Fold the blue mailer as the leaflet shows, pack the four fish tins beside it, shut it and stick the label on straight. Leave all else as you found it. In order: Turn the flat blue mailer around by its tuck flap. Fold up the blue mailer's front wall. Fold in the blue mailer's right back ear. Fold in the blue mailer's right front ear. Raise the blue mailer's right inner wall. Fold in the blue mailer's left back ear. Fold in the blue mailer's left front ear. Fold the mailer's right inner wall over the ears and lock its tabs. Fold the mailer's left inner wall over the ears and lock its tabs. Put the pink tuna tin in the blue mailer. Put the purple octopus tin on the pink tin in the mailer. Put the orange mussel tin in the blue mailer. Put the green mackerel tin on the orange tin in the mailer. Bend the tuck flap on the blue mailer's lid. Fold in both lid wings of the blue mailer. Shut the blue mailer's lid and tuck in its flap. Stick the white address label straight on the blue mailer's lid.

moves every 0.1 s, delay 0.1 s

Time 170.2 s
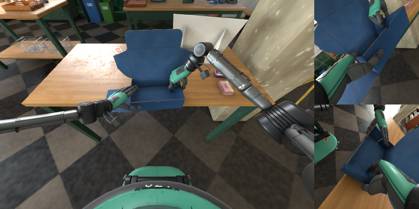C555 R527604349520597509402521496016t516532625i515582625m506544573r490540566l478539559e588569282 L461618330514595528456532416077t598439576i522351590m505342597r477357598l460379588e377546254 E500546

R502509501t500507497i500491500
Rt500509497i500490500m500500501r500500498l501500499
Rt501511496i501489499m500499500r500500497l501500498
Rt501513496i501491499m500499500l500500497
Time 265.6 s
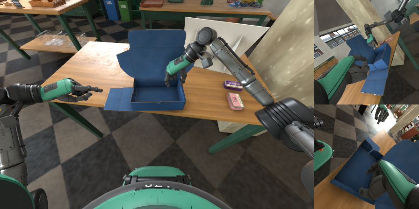C555 R518591345511599504401511502029t515516624i515577626m506543574r490540565l478540558e586566284 L429587318546585527426553458000t533422595i529390621m505460564r490462559l478462554e411598229 E500546

R483534502498508502500
R493542502
R498540502 L500500500
R500531502
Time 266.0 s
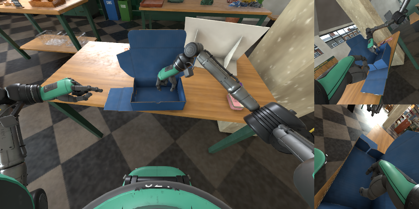C555 R510602346507600499401507514028t515517624i515577626m506543574r490540566l478539560e581572283 L429587318546585527426553458000t533422595i529390621m505460564r490462559l478462554e411598229 E500546

R500521500
R500516500
R501513499
R502513499
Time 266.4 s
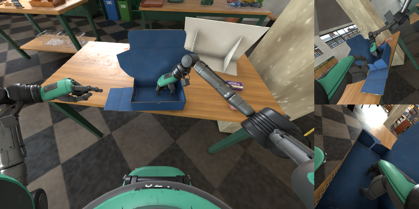C555 R509612347506600500401506514027t515517624i515575625m506543574r490540566l478539560e581575281 L429587318546585527426553458000t533422595i529390621m505460564r490462559l478462554e411598229 E500546

hold
Ri500503501
Ri500504501
Ri500505501
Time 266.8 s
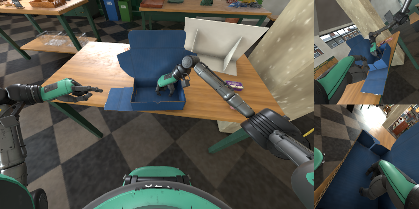C555 R509612347504600500401504514027t515517624i515574625m506543574r490540566l478539560e581575281 L429587318546585527426553458000t533422595i529390621m505460564r490462559l478462554e411598229 E500546

hold
Ri500505501
Ri500506501 L501500503
hold
Ri500506502
Ri500507502
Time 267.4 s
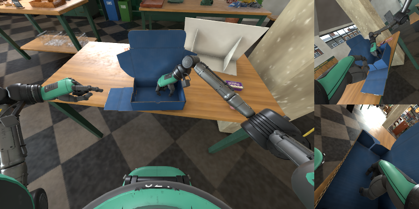C555 R509612347504600500401504514027t515517624i515575625m506543574r490540566l478539560e581575281 L429587318546585527426553458000t533422595i529390621m505460564r490462559l478462554e411598229 E500546

hold
Ri500508501
Lt500504505i499500500
Ri500508501 Lt498524521i495501501m500500502r500500501
R502513499i500509501 Lt492551531i490503502m501499505r500500502l500500502
Lt486573524i489504502m501499507r500499505l501499503
